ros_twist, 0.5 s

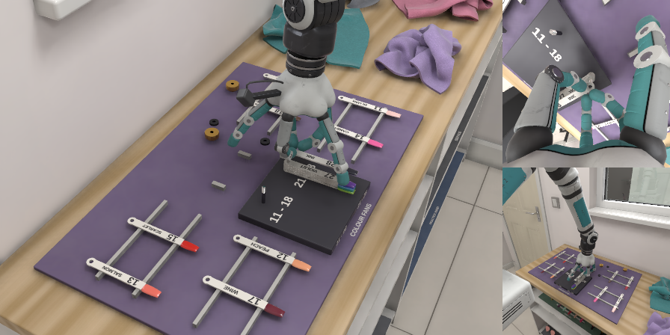R 539 -42 63, 0 15 -99, -8 -99 -15, 11, tips 0 -13 133, 98 -31 140, 7 11 133, -8 12 131, -98 -32 140. Base. Camera 301 686 713, 30 -68 -67, -92 -40 1

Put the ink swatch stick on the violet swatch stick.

twist: {linear: {x: 0.000, y: -0.001, z: -0.017}, angular: {x: 0.03, y: 0.00, z: 0.00}}
gripper: {position: 0.007}
thumb: {thumb_x: 0.000, thumb_y: 0.000, thumb_z: 0.000}
index: {index_x: 0.000, index_y: 0.000, index_z: 0.000}
middle: {middle_x: 0.000, middle_y: 0.000, middle_z: 0.000}
ring: {ring_x: 0.000, ring_y: 0.000, ring_z: 0.000}
little: {little_x: 0.000, little_y: 0.000, little_z: 0.000}
cmd_vel: {linear: {x: 0.000, y: 0.000}, angular: {z: 0.000}}
